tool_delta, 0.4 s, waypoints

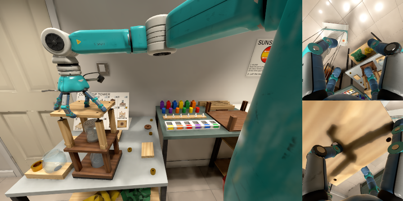R -258 160 334, -1 100 1, -5 1 -100, 52, tips 0 -32 123, 89 0 115, 0 33 123, -89 0 114. L -383 -41 -189, 0 100 0, -98 0 -18, 77, tips 0 45 123, 45 0 123, 0 -46 123, -46 0 123. Base. Head -50 20. Camera 486, 0 34 94, 100 0 0

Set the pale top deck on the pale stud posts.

R500500516500500500485t500524490i494500504m500466484r506500504 L500500500500500500501t500500500i500500500m500499500r500500500 B500500500
